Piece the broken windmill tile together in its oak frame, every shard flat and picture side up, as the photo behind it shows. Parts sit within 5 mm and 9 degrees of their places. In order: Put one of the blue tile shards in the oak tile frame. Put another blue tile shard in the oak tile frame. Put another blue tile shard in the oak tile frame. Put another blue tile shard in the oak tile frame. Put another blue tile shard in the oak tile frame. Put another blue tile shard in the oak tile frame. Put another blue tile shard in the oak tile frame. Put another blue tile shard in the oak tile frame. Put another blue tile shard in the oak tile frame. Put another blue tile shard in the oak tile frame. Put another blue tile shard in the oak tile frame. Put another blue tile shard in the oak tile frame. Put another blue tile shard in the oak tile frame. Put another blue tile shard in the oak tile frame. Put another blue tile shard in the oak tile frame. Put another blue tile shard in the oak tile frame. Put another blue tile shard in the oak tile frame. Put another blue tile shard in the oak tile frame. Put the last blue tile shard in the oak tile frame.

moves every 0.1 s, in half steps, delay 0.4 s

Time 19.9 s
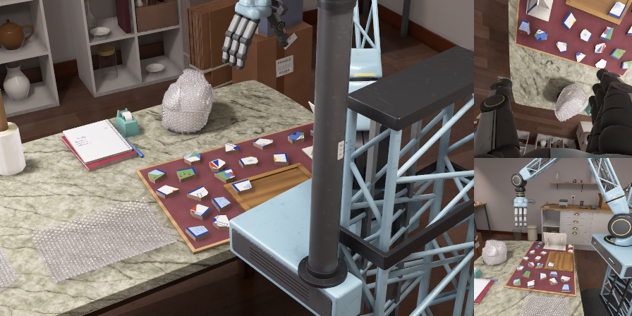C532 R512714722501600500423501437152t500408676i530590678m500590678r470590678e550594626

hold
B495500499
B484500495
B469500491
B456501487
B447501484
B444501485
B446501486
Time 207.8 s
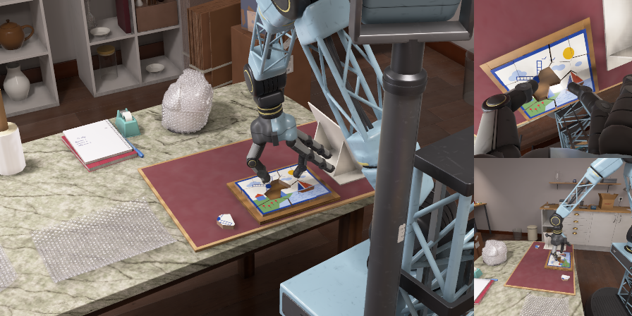C532 R521765651515599501599485507057t500459676i530625657m500539678r470623659e527614571

R461500603501476506500
R473500604499476506500
R489502605499478506500
R516502604501480506500
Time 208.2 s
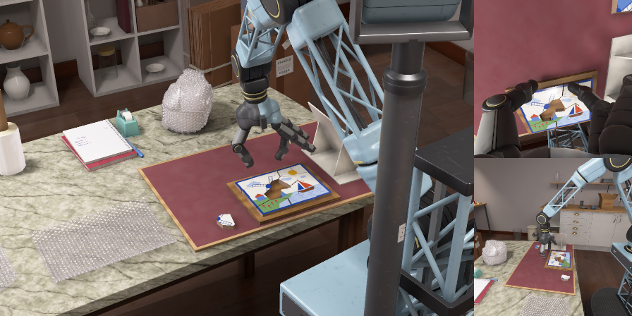C532 R511766672511599502596489526057t500459676i530625657m500539678r470623659e524622585

R542500597499480506500
R568498581499480506500
R588498565500482504500
R592498545500484504500
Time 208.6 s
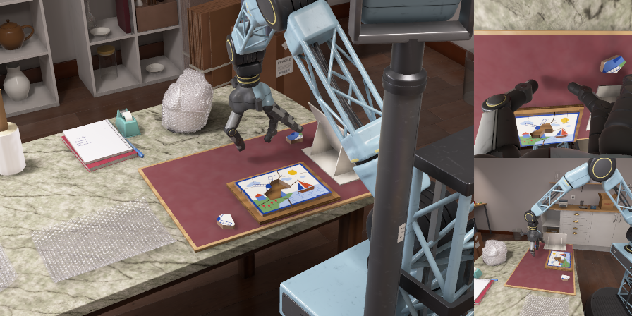C532 R509766695507600503590492542057t500459676i530625657m500539678r470623659e525631600

R587500531500486504500
R570498519500488504500
R549498511500492502500
R528500505
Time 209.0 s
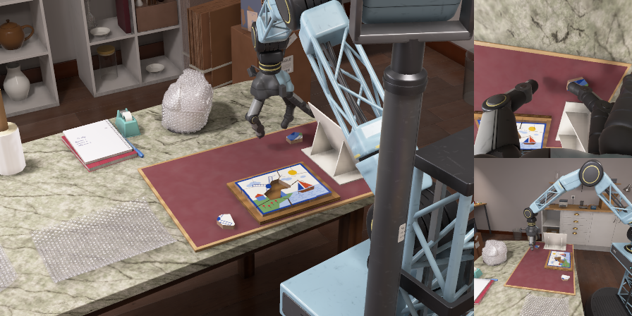C532 R526766709504600502584496554057t500459676i530625657m500539678r470623659e536635611

R512500501
hold
hold
hold
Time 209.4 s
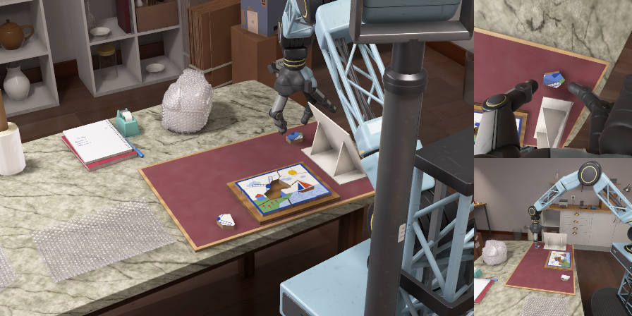C532 R538766712502600501580498560057t500459676i530625657m500539678r470623659e543634614

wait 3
R498514500
R498528502
R500536502
R500530500
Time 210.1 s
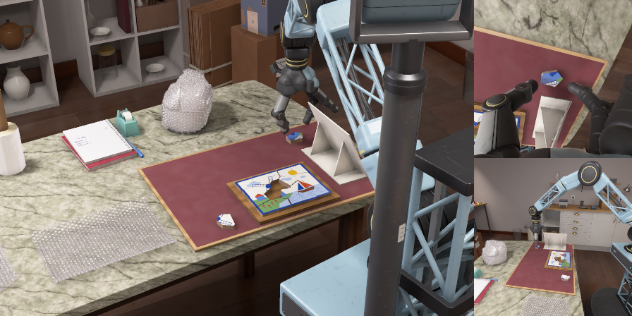C532 R538766712502600501580497560057t500459676i530625657m500539678r470623659e543634614

R500522498
R500514500
R500506500
R500502500
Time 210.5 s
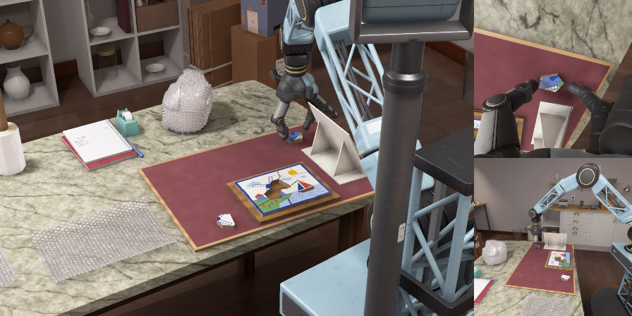C532 R538772712502600501580497560057t500459676i530625657m500539678r470623659e543637616

hold
hold
Rt500504500m500496500
Rt500506500m500495500
Rm500494500
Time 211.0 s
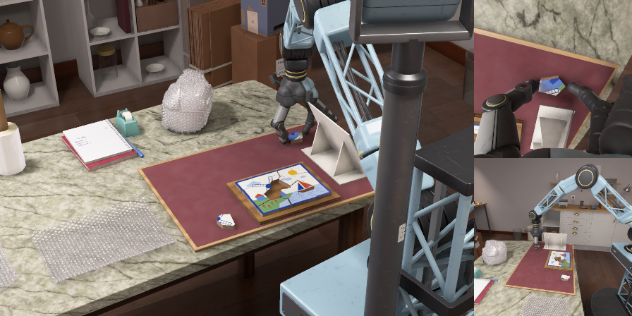C532 R538774712502600501580497560057t500459676i530625657m500539678r470623659e542638617

Rt500506500m500494500
Rt500506500m500494500
Rt500504499i500499501m500496499r500501499
Rt500505498i500493506m500494498r500497502
Rr500495504
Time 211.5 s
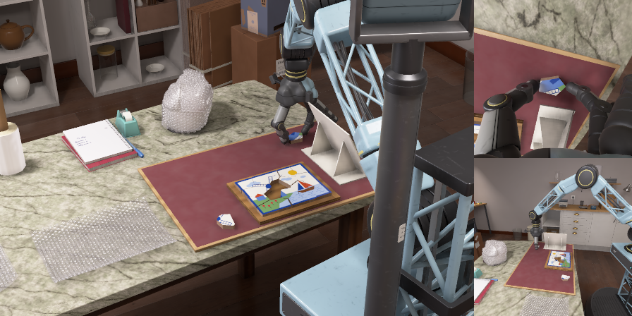C532 R538774712502600501580498560049t500462676i530625657m500535679r470623659e543638617

R500498500t500506498i500492506m500492498r500495504
R500490500t500506499i500492506r500498502
R500478500i500492506
R500464500i500492505r500501499
R496462496500492500500
